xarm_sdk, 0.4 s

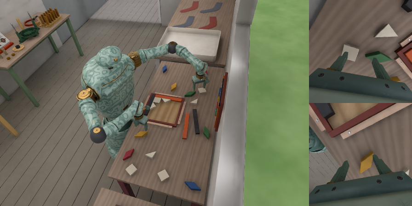R 414 -106 59, 0 0 -100, 99 11 0, 72. L 569 437 65, -1 0 -100, -64 -77 1, 73. Base. Camera 1086 -679 1242, -45 50 -74, 80 59 -9
right.set_servo_cartesian([414.0, -106.5, 58.9, -179.8, 0.1, 96.6])
right.set_gripper_position(559)
left.set_servo_cartesian([568.7, 437.1, 65.4, 179.6, 0.2, -39.4])
left.set_gripper_position(562)
base.move(0.0, 0.0, 0.0)

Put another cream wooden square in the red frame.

right.set_servo_cartesian([459.2, -197.6, 58.9, -179.7, 0.4, 89.9])
left.set_servo_cartesian([584.7, 466.4, 58.4, 179.8, 0.2, -45.9])
